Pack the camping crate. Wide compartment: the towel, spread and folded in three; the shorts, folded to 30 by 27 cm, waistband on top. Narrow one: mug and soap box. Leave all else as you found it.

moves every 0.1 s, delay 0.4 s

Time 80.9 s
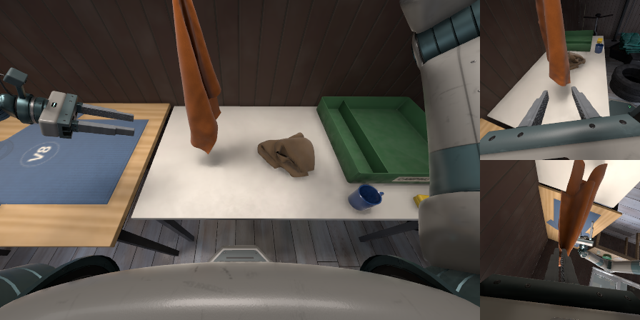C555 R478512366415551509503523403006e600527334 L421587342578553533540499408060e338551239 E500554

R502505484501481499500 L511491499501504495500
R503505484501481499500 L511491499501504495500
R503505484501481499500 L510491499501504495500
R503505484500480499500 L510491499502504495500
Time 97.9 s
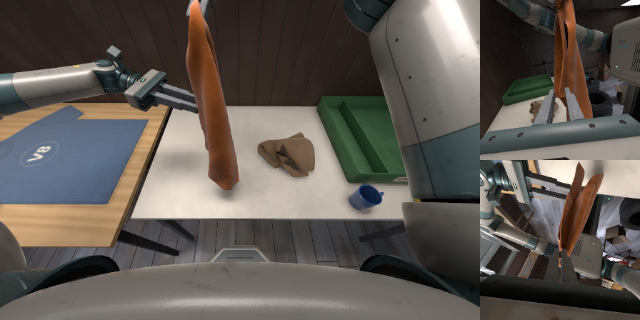C555 R484524338474557422596521483006e560510334 L475571345596517477477499403026e358545295 E500554

hold
hold
hold
hold
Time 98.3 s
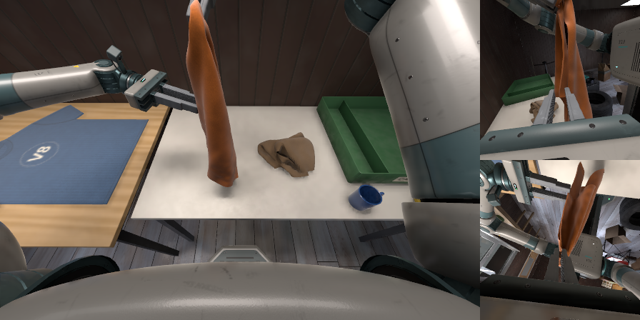C555 R483524338474557422596521483006e560510334 L475571345596517477477499403026e358545295 E500554

hold
hold
hold
hold
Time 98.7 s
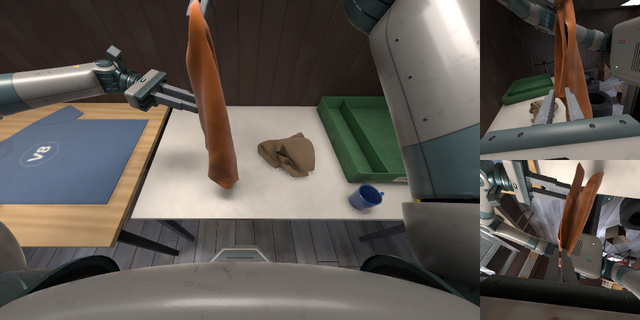C555 R483524338474557422596521483006e560510334 L475571345596517477477499403026e358545295 E500554

hold
hold
hold
hold
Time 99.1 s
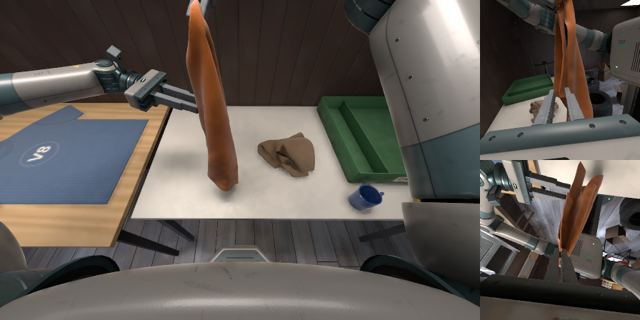C555 R484524338474557422596521483006e560510334 L475571345596517477477499403026e358545295 E500554

hold
hold
hold
hold
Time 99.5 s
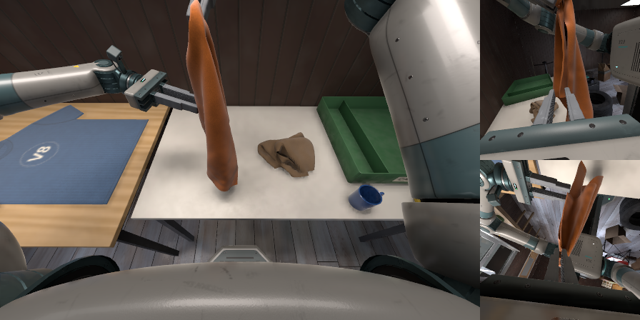C555 R484524338474557422596521483006e560510334 L475571345596517477477499403026e358545295 E500554

hold
hold
hold
hold
